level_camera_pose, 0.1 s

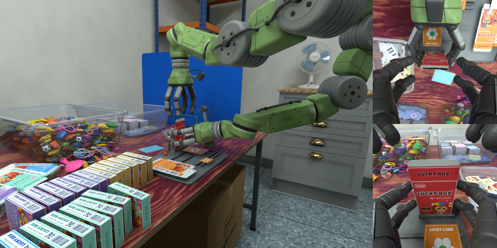R -25 210 806, -82 26 51, 53 0 85, 66, tips 18 -42 147, 18 40 147, -18 41 146, -18 -41 147. L -17 118 800, 2 100 0, -53 1 -85, 69, tips 18 43 147, 18 -42 147, -18 -43 147, -18 43 147. Base. Camera 269, 0 20 98, 100 -1 0
R494552451418526551553500585066t500500500i500500500m500500500r500500500 L496530450502600500447501415069t500500500i500500500m500500500r500500500 B500500500

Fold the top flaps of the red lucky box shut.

R494552451418526551553500585070t500501500 L496530450502600499447501415070t500501500
